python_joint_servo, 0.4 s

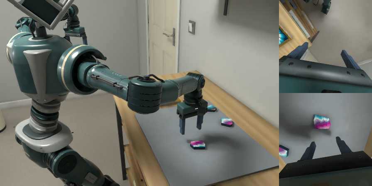R joints 74 103 -87 108 -90 76 123, 296 -526 58, 1 1 -100, -89 46 0, 68. L joints 113 63 -87 121 -69 104 -106, 353 254 258, 0 0 -100, -23 97 0, 110. Torso joints 406. Base. Camera -420 -891 619, 67 59 -45, 65 -76 -4
right.servo_j([1.294, 1.796, -1.525, 1.889, -1.576, 1.332, 2.146])
right.gripper.move(0.068)
left.servo_j([1.972, 1.103, -1.518, 2.107, -1.199, 1.822, -1.857])
left.gripper.move(0.110)
torso.move(0.406)
base.move(0.000, 0.000, 0.000)

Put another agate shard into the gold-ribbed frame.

right.servo_j([1.260, 1.857, -1.551, 1.796, -1.547, 1.278, 2.207])
